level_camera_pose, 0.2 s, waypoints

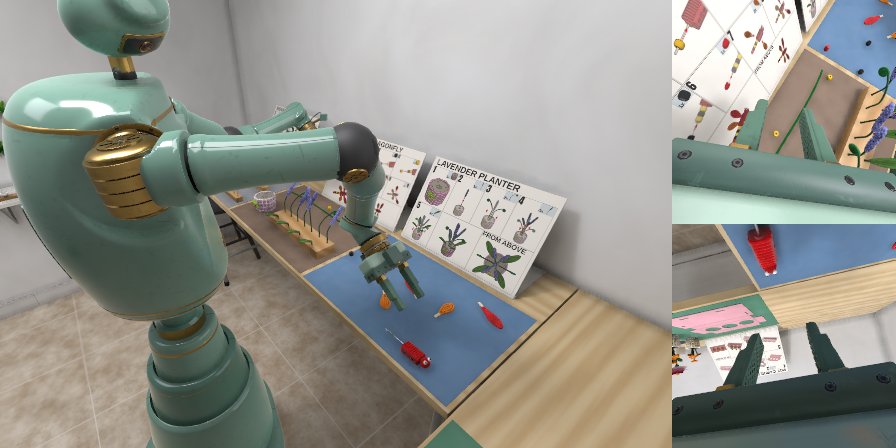R 148 539 575, 50 60 -62, 78 0 63, 50. L -36 476 1275, 58 73 -37, -54 0 -84, 38. Base. Camera 688, -1 51 86, 100 2 0
R537635394550560438578500563050 L491619569558573463446500416038 B500500500

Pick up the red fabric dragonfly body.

R537640394 L491624569558573463446500416038
